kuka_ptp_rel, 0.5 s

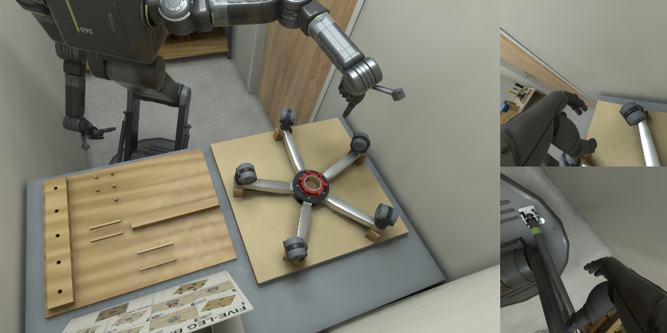R joints -22 4 -2 58 6 -66 60, -42 -210 488, -65 53 -54, 3 -69 -72, 96, tips 15 -12 123, 21 106 124, 4 106 125, -12 107 122, -28 104 102. L joints 62 109 -69 71 71 -111 125, 67 776 1084, 0 0 -100, 97 -23 0, 55, tips 15 -11 124, 24 -82 125, 6 -82 125, -10 -40 66, -21 -39 60. Torso joints 360. Base. Camera 817 523 1776, -55 -1 -84, -18 98 11

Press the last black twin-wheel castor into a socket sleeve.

END
